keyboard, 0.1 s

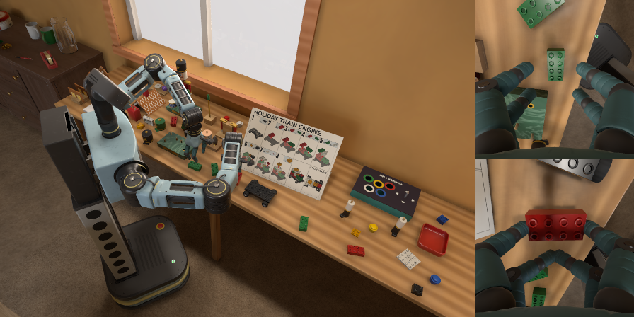R 7 1107 941, 1 100 1, -27 1 -96, 56, tips 19 -35 130, 19 38 131, -19 5 124, -19 -5 124. L -164 1064 1034, 0 100 1, -43 0 -90, 48, tips 19 32 131, 19 -32 131, -19 -32 131, -19 32 131. Base. Camera 1163, 2 73 69, 100 -3 0

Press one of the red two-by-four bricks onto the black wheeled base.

R> d21 r3 s10 e4 x15
